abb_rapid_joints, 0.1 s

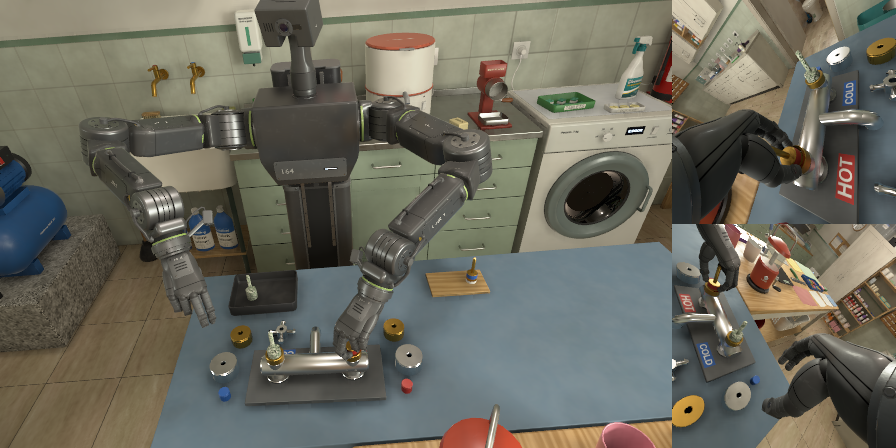R joints 112 50 -113 97 90 -47 21, 591 -194 182, 0 0 -100, 88 47 0, 48, tips 13 9 104, 20 70 106, 6 69 105, -8 34 55, -18 33 50. L joints 95 31 -107 80 95 -39 3, 621 76 92, 0 0 -100, -70 72 1, 22, tips 14 -20 105, 19 -55 105, 5 -54 105, -9 -36 47, -18 -35 43. Torso joints 682. Base. Camera 1136 67 735, -82 -1 -57, 3 100 -6
T_ROB_R: MoveAbsJ [112.1,49.7,-113.4,96.9,90.3,-47.1,21.2], vmax, fine, tool0;
T_ROB_R: g_MoveTo 48.3;
T_ROB_R: Set_thumb [13.0,8.7,104.5];
T_ROB_R: Set_index [20.2,69.7,105.6];
T_ROB_R: Set_middle [5.6,69.4,105.3];
T_ROB_R: Set_ring [-8.2,33.6,55.2];
T_ROB_R: Set_little [-18.1,33.1,50.1];
T_ROB_L: MoveAbsJ [94.8,31.0,-107.3,80.0,95.1,-39.4,2.6], vmax, fine, tool0;
T_ROB_L: g_MoveTo 22.2;
T_ROB_L: Set_thumb [13.8,-20.0,104.7];
T_ROB_L: Set_index [18.7,-55.3,105.4];
T_ROB_L: Set_middle [5.3,-54.3,104.9];
T_ROB_L: Set_ring [-8.8,-35.7,46.8];
T_ROB_L: Set_little [-18.5,-35.2,42.7];
Set_torso [682.1];
Set_base [0.0,0.0,0.0];

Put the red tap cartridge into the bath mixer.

T_ROB_R: MoveAbsJ [110.3,44.3,-112.6,93.9,92.1,-45.6,19.2], vmax, fine, tool0;
T_ROB_R: Set_thumb [12.9,8.3,104.4];
T_ROB_R: Set_index [20.3,69.5,105.6];
T_ROB_R: Set_middle [5.6,69.6,105.3];
T_ROB_R: Set_ring [-8.2,33.7,54.9];
T_ROB_R: Set_little [-18.1,33.3,50.1];
T_ROB_L: MoveAbsJ [97.7,31.7,-105.7,81.1,96.7,-42.7,2.7], vmax, fine, tool0;
T_ROB_L: g_MoveTo 30.8;
T_ROB_L: Set_thumb [13.8,-15.0,104.7];
T_ROB_L: Set_index [18.7,-60.4,105.4];
T_ROB_L: Set_middle [5.3,-61.3,104.9];
T_ROB_L: Set_ring [-8.8,-34.7,47.8];
T_ROB_L: Set_little [-18.5,-35.2,43.7];
Set_torso [680.8];
Set_base [0.1,0.0,0.0];
